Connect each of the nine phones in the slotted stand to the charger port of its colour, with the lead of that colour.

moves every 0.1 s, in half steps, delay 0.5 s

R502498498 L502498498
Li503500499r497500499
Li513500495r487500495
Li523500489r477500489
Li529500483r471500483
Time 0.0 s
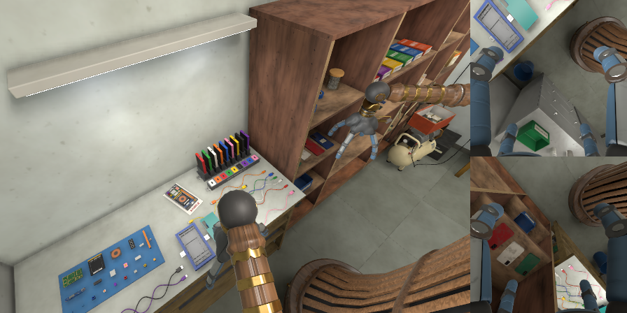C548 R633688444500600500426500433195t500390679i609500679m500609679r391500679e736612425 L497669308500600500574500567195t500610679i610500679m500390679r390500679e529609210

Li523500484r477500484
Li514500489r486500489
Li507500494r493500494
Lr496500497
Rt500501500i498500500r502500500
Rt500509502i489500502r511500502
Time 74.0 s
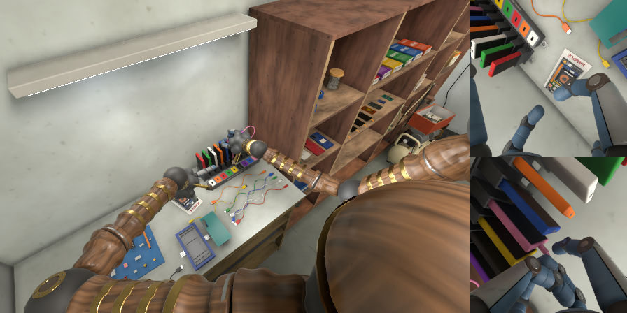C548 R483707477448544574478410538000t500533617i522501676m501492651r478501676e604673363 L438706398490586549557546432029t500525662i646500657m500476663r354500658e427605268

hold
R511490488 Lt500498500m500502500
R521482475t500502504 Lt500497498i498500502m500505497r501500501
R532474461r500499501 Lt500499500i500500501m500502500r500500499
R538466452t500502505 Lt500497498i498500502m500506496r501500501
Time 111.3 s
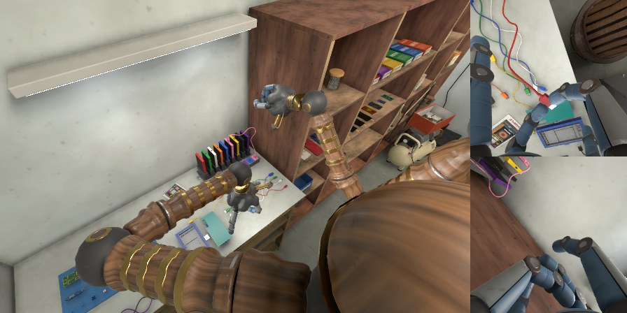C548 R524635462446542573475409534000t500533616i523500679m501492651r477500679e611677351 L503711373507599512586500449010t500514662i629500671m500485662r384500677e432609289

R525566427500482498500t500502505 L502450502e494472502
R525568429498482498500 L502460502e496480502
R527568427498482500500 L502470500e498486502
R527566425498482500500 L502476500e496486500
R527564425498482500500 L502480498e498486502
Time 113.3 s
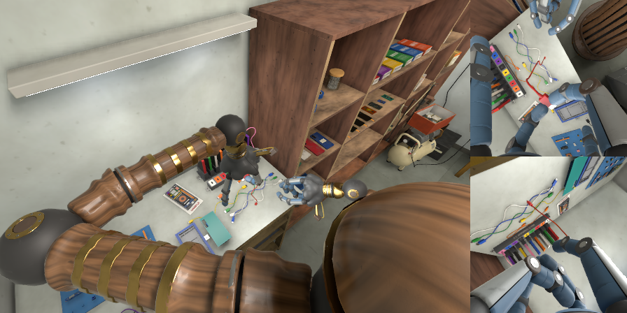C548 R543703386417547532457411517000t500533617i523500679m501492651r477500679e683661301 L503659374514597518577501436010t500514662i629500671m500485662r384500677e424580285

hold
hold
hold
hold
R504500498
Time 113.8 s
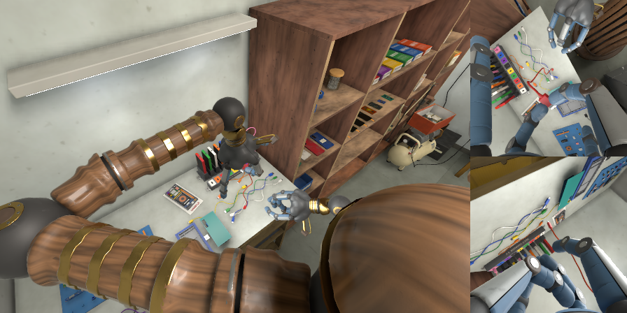C548 R531713377417547531456412517000t500533617i523500679m501492651r477500679e675664298 L503647374514597518577501436010t500514662i629500671m500485662r384500677e423573285

Rt500502504
hold
Rt500502505
hold
hold
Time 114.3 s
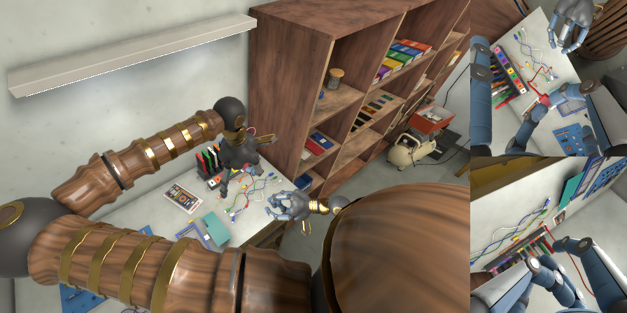C548 R531713377417547531456412517000t500532617i523500679m501492651r477500679e675665298 L503647375514597518577500436010t500514662i629500671m500485662r384500677e423573285

R502498500
hold
hold
hold
Rt500502504
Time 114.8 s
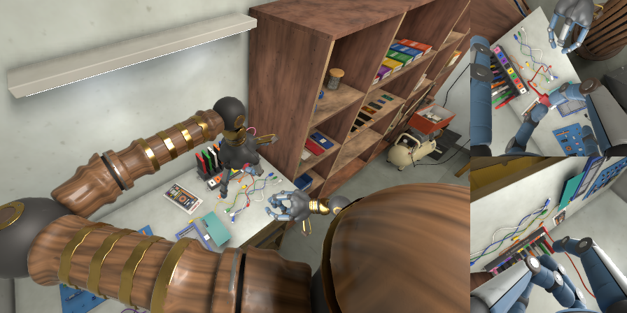C548 R531713377417547531456412517000t500533617i523500679m501492651r477500679e675664298 L503647374514597518577500436010t500514662i629500671m500485662r384500677e423573285

hold
Rt500502505
hold
hold
hold
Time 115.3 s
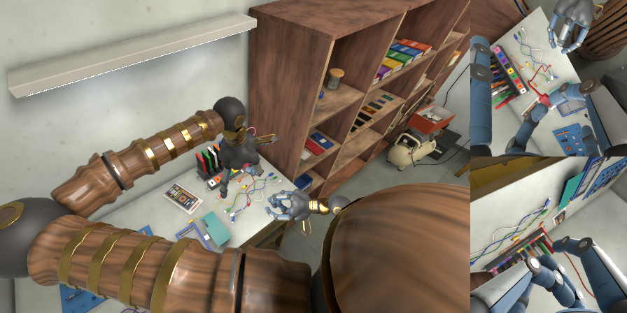C548 R531713377417547531456412517000t500533617i523500679m501492652r477500679e675664298 L503647374514597518577500436010t500514662i629500671m500485662r384500677e423573285

hold
hold
hold
R494512510502494506500t500502504
R483524519502488510500
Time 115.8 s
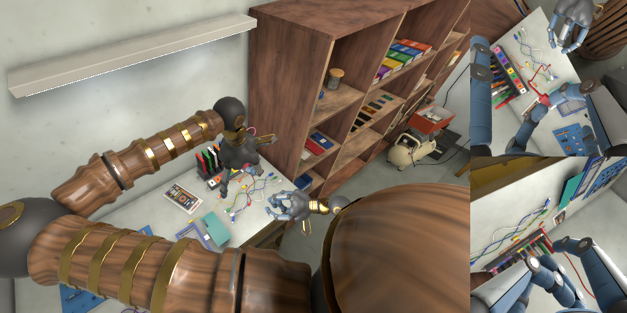C548 R531713377417547531456412517000t500533616i523500679m501492651r477500679e675664298 L503647374514597518577500436010t500514662i629500671m500485662r384500677e423573285

R477526525501488512500t500502505e506518584
R477524525501488512500e498516578
R477526523501488512500e498514580
R473526521501490512500e494514582
R465522520502492510500e483514577
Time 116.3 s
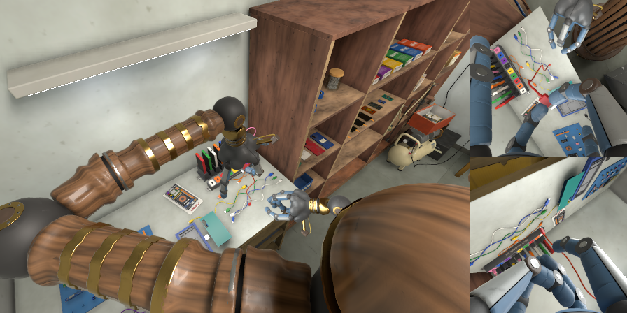C548 R530714377416545530457411516000t500533617i523500679m501492651r477500679e676665301 L503647374515597518577500436010t500514662i629500671m500485662r384500677e423573285

R461522516500494506500
R461518510500496502500
R468514507t500502504
R474508503
R484506501t500502505
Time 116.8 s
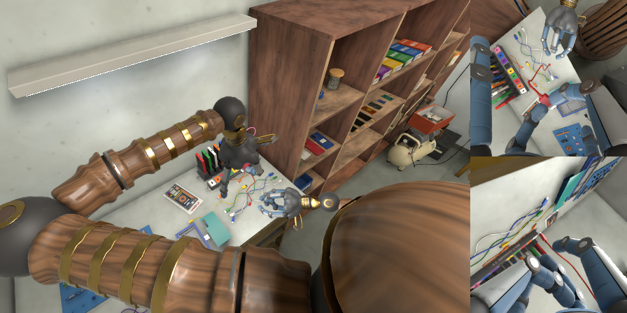C548 R522721384409535520466406510000t500533616i523500679m501492651r477500679e677669324 L503647375514597518577500436010t500514662i629500671m500485662r384500677e423573285

L502498498
R502500500
R502498500
hold
Ri487500497r513500497
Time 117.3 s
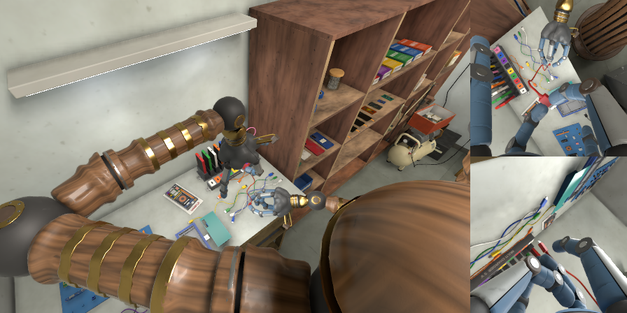C548 R512726387407533517469406509000t500533617i523500679m501492651r477500679e669673333 L503647375514597518577500436010t500514662i629500671m500485662r384500677e423573285

Ri484500494r516500494
Rt500502504i483500493r517500493
Ri483500491r517500491
Rt500502505i483500491r517501491
Ri483499490r517501490
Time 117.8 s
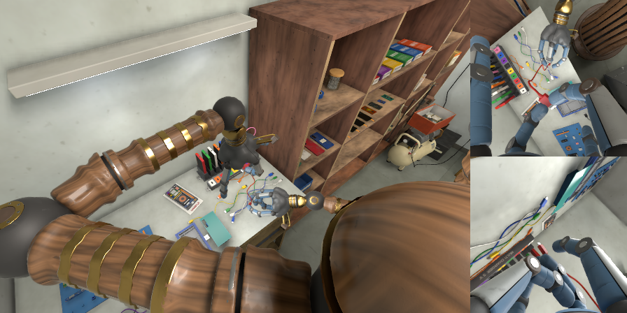C548 R511726387407533517468406509000t500533617i523500679m501492651r477500679e668673333 L503647375514597518577500436010t500514662i629500671m500485662r384500677e423573285

hold
hold
hold
hold
R494492506500504500500 L490496502504500498500
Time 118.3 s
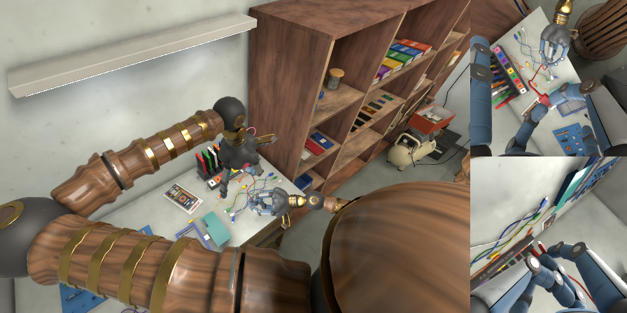C548 R511726387407533517468406509000t500533617i510500676m501492651r490500676e668673333 L503647375514597518577500436010t500514662i629500671m500485662r384500677e423573285

R485484513500510498500 L476494507506498496500
R475476519500514496500e456514458 L461492510510496492500
R469472527500518494500e448514462 L449490512514496491500
R465470530498520494500e439514467 L443490513516496491500
R464466534498522494500e439512475 L443490515516494491500
R464466536498522492500e439512487 L443490517516494491500
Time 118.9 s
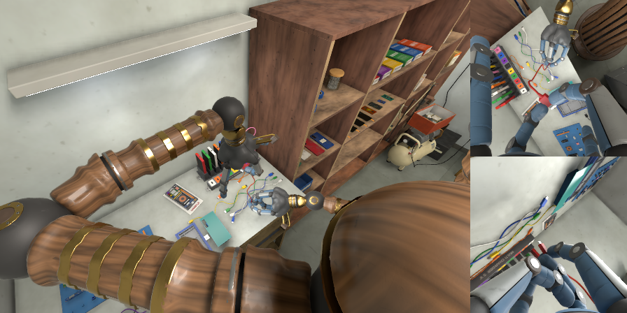C548 R511726388407533518468406510000t500533617i510500676m501492652r490500676e667674332 L502647375515597519577501436010t500514662i629500671m500485662r384500677e423573283

R462464538498522492500e438512499 L441488519516494491500
R460462540500524492500e436510509 L435488521518494491500
R458460542500526492500 L433488521519494489500
R452456546498528492500 L425490523521492487500e511544444
R446452554498530490500 L415494524525492487500
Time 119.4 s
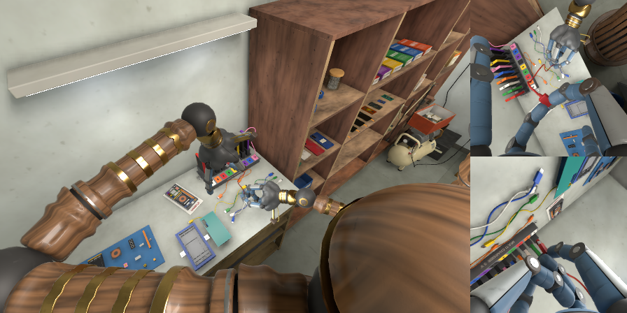C548 R502719396413537533466407516000t500533616i510500676m501492651r490500676e653677322 L488644379522592532580502439010t500514662i629500671m500485662r384500677e421580267

R443450558498530490500 L415506518527492487500
R445454556498526492500 L421524510527490485500
R448458554498522494500 L432544501525490485500
R448462552500518494500 L438560493525492487500e546594454
R448466552500514496500 L445574487525492487500e556600460
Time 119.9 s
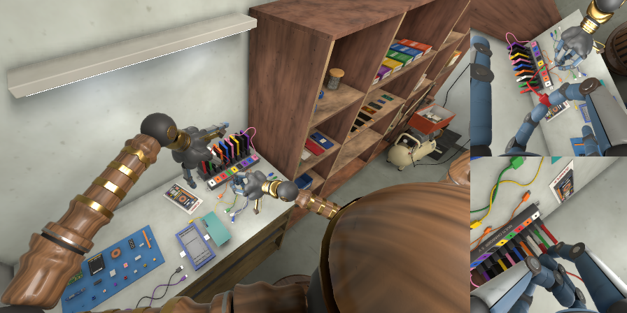C548 R490709408426544551464410525000t500533617i510500676m501492652r490500676e635680325 L469641386529583548583503445010t500514662i629500671m500485662r384500677e423590251

R448470550498512496500 L447580486525490487500e565606469
R448478552498510496500 L450580488523490487500e567602483
R446490554500508498500 L456576492521492487500e564592499
R441504555500504498500 L464568498521492489500e557580513
R440516553498502500500 L472560505519492489500e551568522
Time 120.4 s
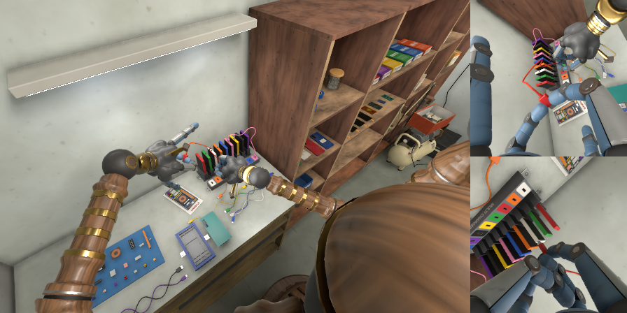C548 R474697424443549566464413534000t500533616i510500676m501492651r490500676e612678342 L447650388535564568588504452010t500514662i629500671m500485662r384500677e433613237

R446524550498502500500 L478548509514494491500e541552528
R454528542 L486536509512496495500e531538529
R467522529 L494524508510496496500e521526523
R479516517 L498516504506496496500
R492508510 L500506502
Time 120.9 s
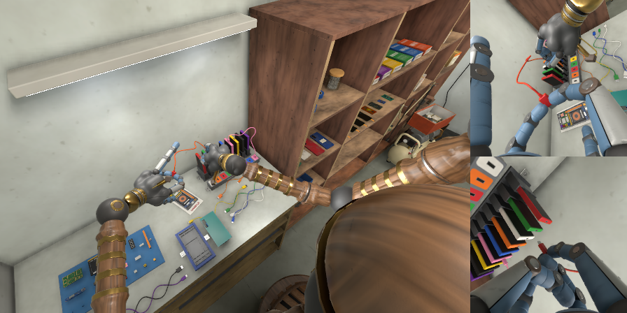C548 R458694439451551571465414537000t500533617i510500676m501492652r490500676e591671356 L433671386536543583591502459010t500514662i629500671m500485662r384500677e451639233

L502500500
hold
hold
hold
hold
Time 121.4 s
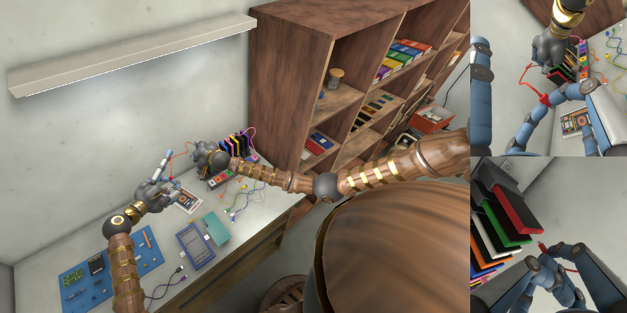C548 R445700449452551571465414538000t500533617i510500676m501492651r490500676e579662364 L428680389535531588593500463010t500514662i629500671m500485662r384500677e459649238

hold
L506496500
hold
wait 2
R502508498498500500500
R502518498
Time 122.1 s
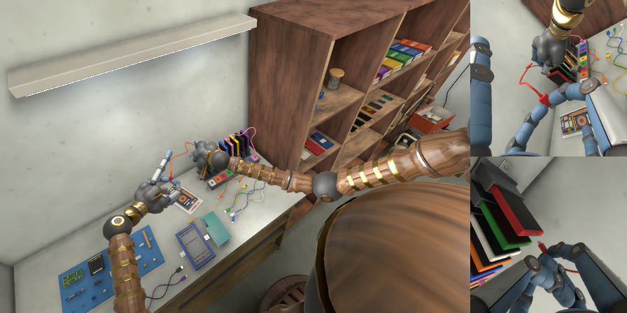C548 R445701450451552571465415538000t500533616i510500676m501492651r490500676e578662365 L428681389535531588593500463010t500514662i629500671m500485662r384500677e459649238

R504516498498502500500
R504512498
R502510498
R504510498
R504512498
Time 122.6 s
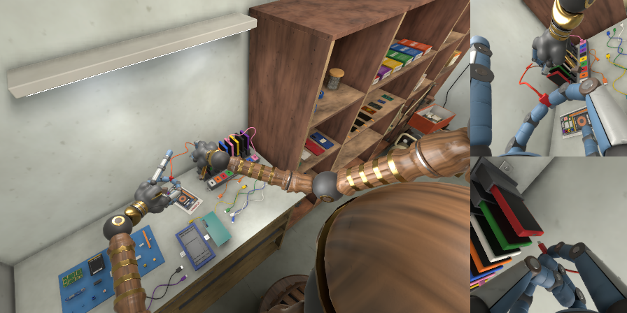C548 R445702450451552570465415539000t500533617i510500676m501492652r490500676e578662365 L428680389535531588593500463010t500514662i629500671m500485662r384500677e459649238

R504514498 L502498500
hold
R506510500
hold
hold
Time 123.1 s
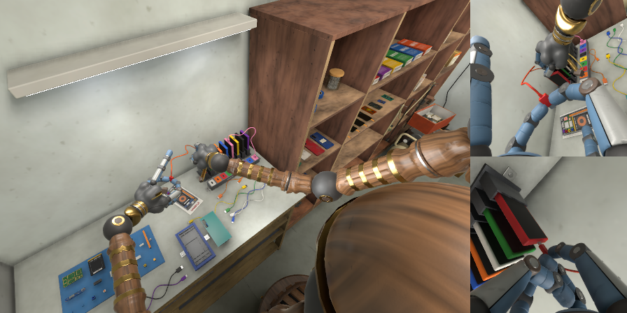C548 R445705449452552570465415540000t500533616i510502676m501492651r490501676e577662364 L428680389535531588593500463010t500514662i629500671m500485662r384500677e459649238

hold
hold
R506514498
R506522496
R508526496
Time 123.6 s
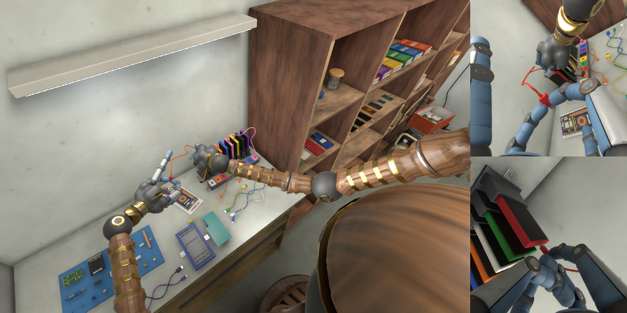C548 R445706449452552570465415539000t500533617i510505676m501492652r490504676e577662364 L428680389535531588593500463010t500514662i629500671m500485662r384500677e459649239

R508528496
Rt500502504
hold
R506518498t500502505
hold
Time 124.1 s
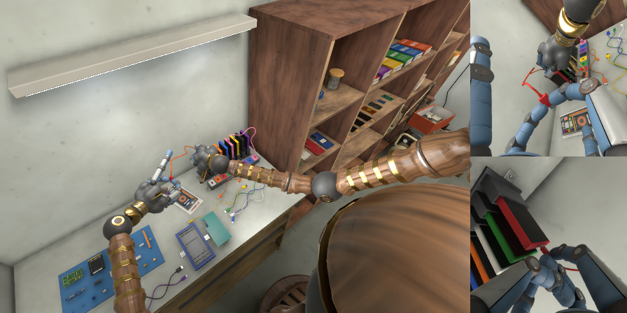C548 R445707449452552571466415539000t500532617i510507676m501492651r490506676e577662364 L428680389535531588593500463010t500514662i629500671m500485662r384500677e459649239

hold
R508518496
hold
R508518496
hold
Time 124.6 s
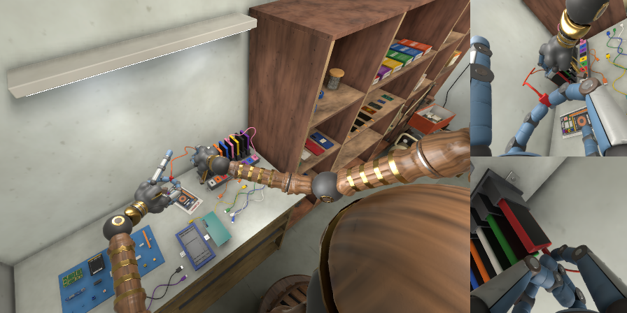C548 R445708449452552571466415539000t500533617i509509676m501492651r490508676e577662364 L428680389535531588593500463010t500514662i629500671m500485662r384500677e459649239

hold
hold
R506512498
R506506500
R504500500
R504496500
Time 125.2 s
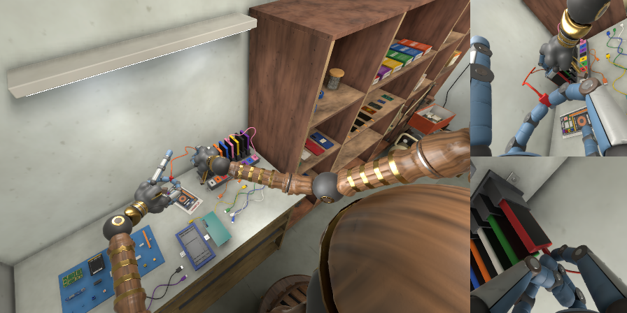C548 R445709449452552571466414539000t500533617i509509675m501492652r490508676e578662364 L428680389535531588593500463010t500514662i629500671m500485662r384500677e459649239

R504498498
hold
hold
hold
Ri492497495r508499495
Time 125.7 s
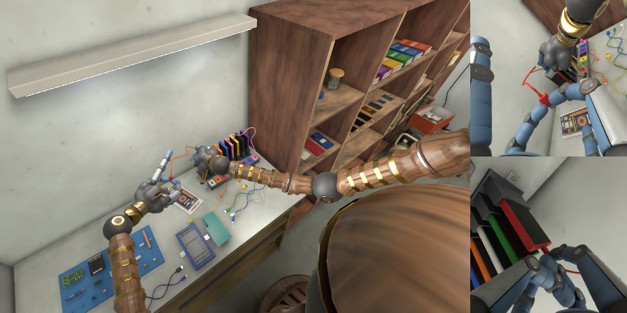C548 R445708449452552570466415539000t500533616i510506676m501492651r490505676e578662364 L428680389535531588593500463010t500514662i629500671m500485662r384500677e459649239

Ri511500501r489500501
hold
Ri511500501r489500501
Ri511499500r489499500
Ri505498501r495498501
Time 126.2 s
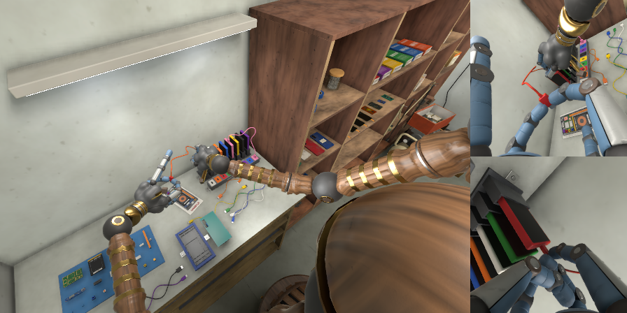C548 R445707449452552570465415540000t500533617i510504676m501492652r490503676e578662364 L428680389535531588593500463010t500514662i629500671m500485662r384500677e459649238

Ri502497502r498498502
Rr501498503
R504498500t500502504r502499501
Ri499499501
Rt500502505
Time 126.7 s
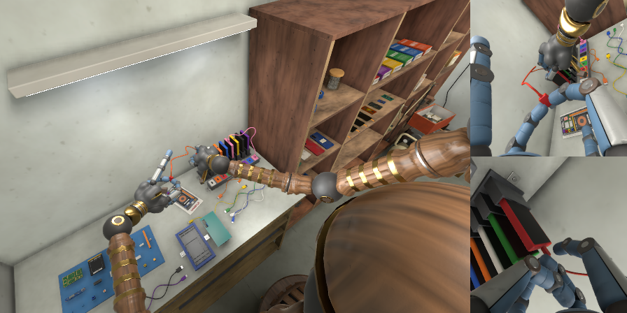C548 R445708449452553570465415540000t500533617i522503676m501492651r477503676e578662364 L428680389535531588593500463010t500514662i629500671m500485662r384500677e459649238

hold
Ri499500500
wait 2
R504496500
hold
Rt500502504
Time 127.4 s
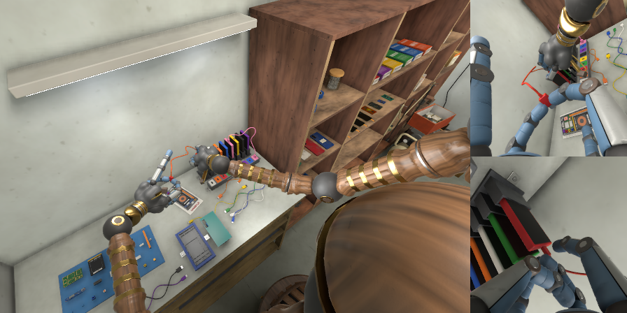C548 R445708449452553570465415540000t500533616i523500679m501492651r477501679e578662364 L428680389535531588593500463010t500514662i629500671m500485662r384500677e459649238

hold
Rt500502505
R508494492
R515486483
R521476471500498500500
R528468459500498502500
R534462451498494506500
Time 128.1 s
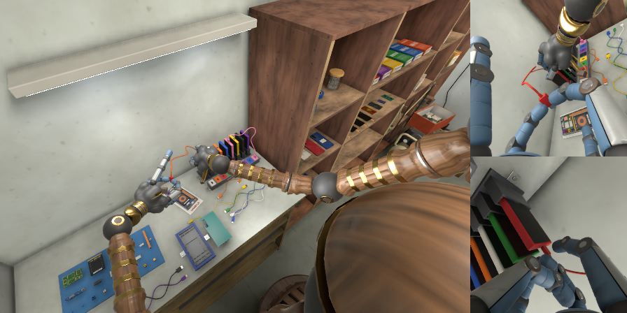C548 R445708449452553570465415540000t500533617i522500679m501492651r477501679e578662364 L428680389535531588593500463010t500514662i629500671m500485662r384500677e459649238

R534458445494486508500
R535458443489480512500t500502504 L510500502
R535458443487476513500 L518504509
R533458443487474515500t500502505 L529508519
R533456441487474515500 L541514528498500500500
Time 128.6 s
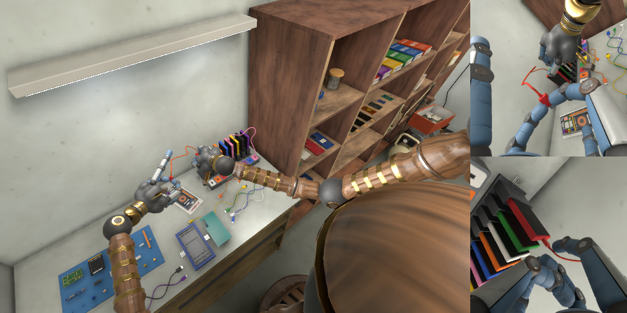C548 R450702441450553569465415540000t500532617i522500679m501492651r477501679e584666360 L428680389535531588593500463010t500514662i629500671m500485662r384500677e459649238

R533458441485474515500 L552520536496500500500e501506520
R533458439485472517500 L564524543496500502500e501508524
R531458441487472517500 L564524543e505510526
R531458443487472515500 L558520537498500500500
R528462449487476513500 L543514528498500500500
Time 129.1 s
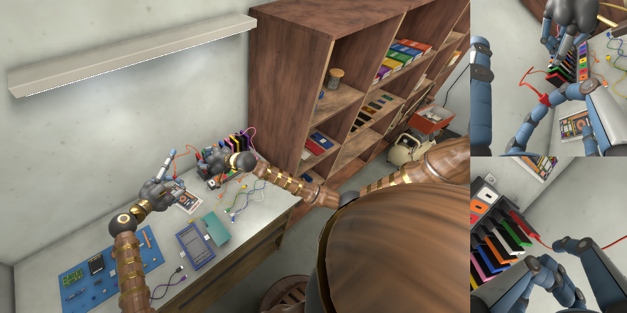C548 R458691425432553551466416542000t500533617i522500679m501492651r477501678e600674352 L432682392535531588593500463010t500514662i629500671m500485662r384500677e460651240

R522470461489482512500t500502504 L533512520
R513482477494488508500 L520506511
R506494490t500502505 L510500504
hold
R502498498
